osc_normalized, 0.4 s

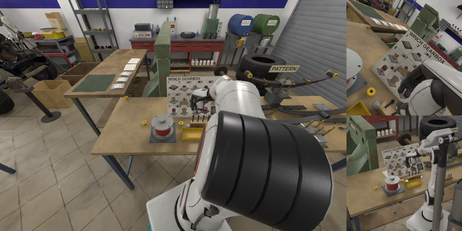R 479 -256 152, 10 -1 -100, 99 -14 10, 20, tips 21 46 176, 33 87 178, 9 87 178, -14 57 94, -30 56 85. Base. Camera 15 120 650, 66 -31 -69, -42 -91 0

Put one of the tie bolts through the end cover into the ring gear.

[0.000, -0.014, -0.008, -0.002, -0.007, 0.025, 0.71, 0.000, 0.000, 0.000, 0.000, 0.000, 0.000, 0.000, 0.000, 0.000, 0.000, 0.000, 0.000, 0.000, 0.000, 0.000, 0.000, 0.000, 0.000]
